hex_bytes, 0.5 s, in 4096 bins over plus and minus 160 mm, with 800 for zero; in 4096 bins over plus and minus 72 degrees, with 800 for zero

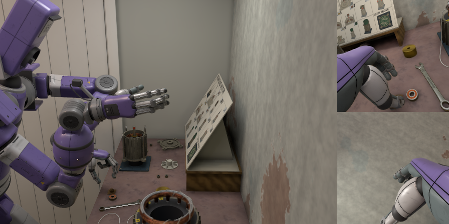R -49 258 861, 79 -17 59, 58 -10 -81, 96, tips 15 -12 123, 21 106 124, 4 106 125, -13 107 122. L -239 664 1074, 27 95 -15, -91 20 -37, 43, tips 15 -17 124, 24 -76 125, 6 -76 125, -10 -40 66. Base. Camera 747, 0 35 94, 100 0 0

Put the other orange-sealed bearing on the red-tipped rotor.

80080080080080080000080080080080080080080080080080080080082A7F98627C97CC7FE8C8800800800800800800800800800800800800800800800
